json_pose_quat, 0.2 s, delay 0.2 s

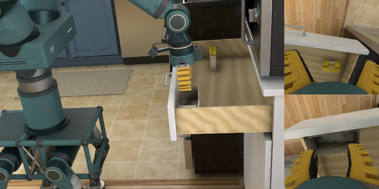R 661 -335 126, 5 0 -100, 0 100 0, 53. L 595 37 202, 0 0 -100, 0 100 0, 87. Camera 724 -1391 631, -16 88 -45, 99 13 -11
{"right": {"position": [0.661, -0.335, 0.126], "rotation": [0.027, 0.000, 1.000, -0.001], "gripper": 0.053}, "left": {"position": [0.595, 0.037, 0.202], "rotation": [0.000, 0.000, -1.000, 0.000], "gripper": 0.087}}

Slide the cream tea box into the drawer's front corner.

{"right": {"position": [0.635, -0.335, 0.169], "gripper": 0.087}, "left": {"position": [0.595, 0.037, 0.203]}}
